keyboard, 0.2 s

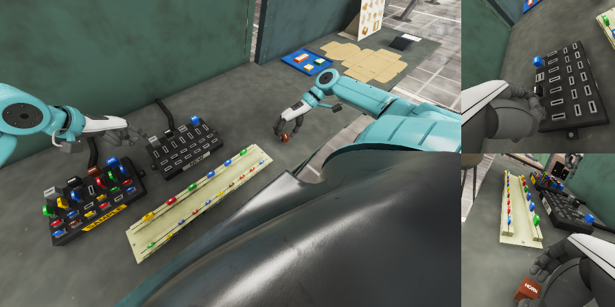R 227 488 406, 0 97 -26, -100 -3 -9, 35, tips 15 22 124, 24 73 126, 6 72 126. L -305 374 255, -5 99 -13, -37 -14 -92, 0, tips 33 -78 95, 29 -110 122, 6 -40 64. Base. Camera 529, 0 84 54, 100 0 0

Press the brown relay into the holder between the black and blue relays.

R> f7 s1 x10 thumb 0 3 0 index 0 -4 0 middle 0 -4 -1 L> d23 f9 w29
